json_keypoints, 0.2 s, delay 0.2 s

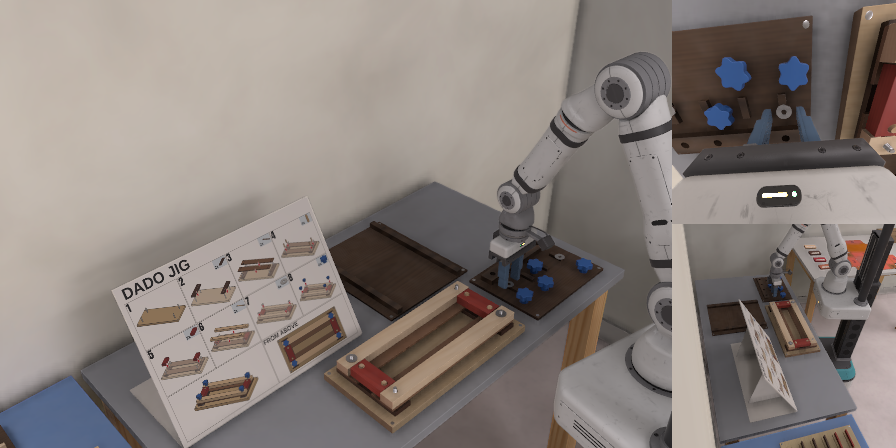R 454 56 883, 0 0 -100, -20 98 0, 35. Base. Camera -525 1032 1922, 73 -40 -55, -50 -87 -4
{"arm": {"points": [453.9, 55.8, 1003.3, 459.1, 28.8, 883.3, 447.9, 82.3, 883.3]}, "base": [0.0, 0.0, 0.000]}

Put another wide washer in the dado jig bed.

{"arm": {"points": [453.3, 55.2, 997.1, 458.6, 28.2, 877.2, 447.4, 81.8, 877.1]}, "base": [-0.2, 0.0, 0.000]}
